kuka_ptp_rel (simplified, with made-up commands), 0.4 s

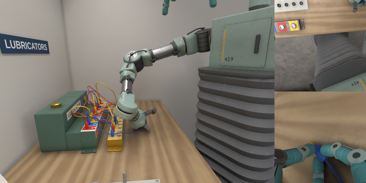R joints 76 32 -120 84 140 -123 61, 344 -321 17, -62 -45 -64, 52 38 -77, 12, tips 0 -18 146, 11 2 144, -13 3 145. L joints 130 8 -85 85 -98 129 -54, 382 -22 519, 0 0 -100, 0 -100 0, 142, tips 0 82 147, 71 -41 147, -71 -41 147. Torso joints 474. Base. Camera 736 344 384, -46 -86 -23, -88 48 -3

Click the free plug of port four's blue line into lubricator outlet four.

R: GRIP(0.0)
R: SET_index({index_x -3.8, index_y -1.9, index_z -2.8})
R: SET_middle({middle_x 3.5, middle_y -2.5, middle_z -3.0})
